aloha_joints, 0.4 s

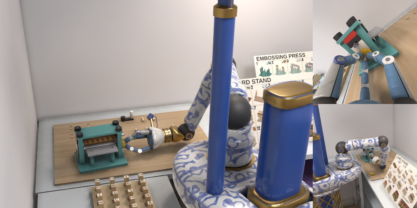R joints 34 79 26 107 72 64 -16, 472 189 72, 19 98 -1, 33 -7 -94, 12, tips 0 -13 146, 12 7 147, -12 7 147. Torso joints 577. Base. Camera -883 790 935, 80 -43 -43, -48 -88 -1
[0.590, 1.378, 0.449, 1.862, 1.264, 1.121, -0.283, 0.08, 0.000, -0.013, 0.146, 0.012, 0.007, 0.147, -0.012, 0.007, 0.147, 0.577, 0.000, 0.000, 0.000]

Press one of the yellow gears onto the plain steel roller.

[0.574, 1.393, 0.460, 1.855, 1.279, 1.106, -0.293, 0.07, 0.000, -0.014, 0.147, 0.011, 0.007, 0.146, -0.010, 0.006, 0.147, 0.576, 0.000, 0.000, -0.001]
